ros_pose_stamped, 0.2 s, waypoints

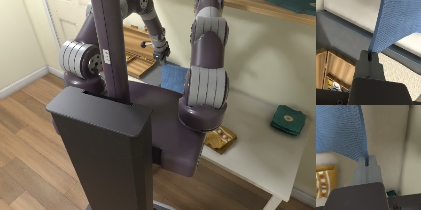R 596 -93 1039, 37 -3 -93, 92 -8 37, 3. L 618 118 1039, 37 -3 -93, -92 8 -38, 4. Base. Camera -436 -242 1751, 69 26 -68, 35 -94 0
right_pose: {position: {x: 0.5963, y: -0.0928, z: 1.0387}, orientation: {x: 0.723, y: 0.664, z: 0.129, w: 0.141}}
right_gripper: {position: 0.0033}
left_pose: {position: {x: 0.6177, y: 0.1182, z: 1.0393}, orientation: {x: -0.665, y: 0.722, z: -0.139, w: 0.132}}
left_gripper: {position: 0.0039}
base: {forward: 0.0000, left: 0.0000, turn_left: 0.000}

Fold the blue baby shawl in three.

right_pose: {position: {x: 0.5969, y: -0.0930, z: 1.0386}, orientation: {x: 0.722, y: 0.665, z: 0.129, w: 0.141}}
right_gripper: {position: 0.0000}
left_pose: {position: {x: 0.6179, y: 0.1183, z: 1.0391}, orientation: {x: -0.665, y: 0.722, z: -0.139, w: 0.132}}
left_gripper: {position: 0.0066}
base: {forward: 0.0001, left: -0.0001, turn_left: 0.000}
